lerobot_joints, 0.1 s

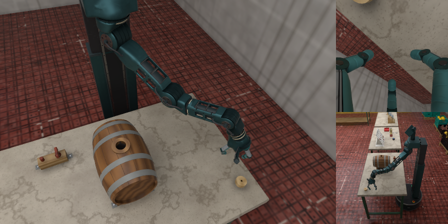R joints -36 52 51 4 -64 -162, 564 401 89, -14 22 -96, -92 -39 5, 81, tips 0 -49 152, 43 25 152, -42 24 152. Torso joints 594. Base. Camera 952 -151 1015, -58 28 -76, 37 93 6
{"j1.pos": -35.6, "j2.pos": 52.3, "j3.pos": 51.4, "j4.pos": 3.8, "j5.pos": -64.0, "j6.pos": -162.0, "grip.pos": 55, "thumb_x.pos": 0.0, "thumb_y.pos": -49.0, "thumb_z.pos": 152.4, "index_x.pos": 42.6, "index_y.pos": 24.6, "index_z.pos": 152.3, "middle_x.pos": -42.3, "middle_y.pos": 24.4, "middle_z.pos": 152.3, "t1.pos": 594.5, "forward.pos": 0.0, "left.pos": 0.0, "turn_left.pos": 0.0}

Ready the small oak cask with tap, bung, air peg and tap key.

{"j1.pos": -35.7, "j2.pos": 52.1, "j3.pos": 52.0, "j4.pos": 3.7, "j5.pos": -64.3, "j6.pos": -161.9, "grip.pos": 55, "thumb_x.pos": 0.0, "thumb_y.pos": -49.6, "thumb_z.pos": 152.3, "index_x.pos": 43.0, "index_y.pos": 24.5, "index_z.pos": 152.3, "middle_x.pos": -42.1, "middle_y.pos": 24.5, "middle_z.pos": 152.2, "t1.pos": 594.5, "forward.pos": 52.4, "left.pos": 0.5, "turn_left.pos": 1.3}
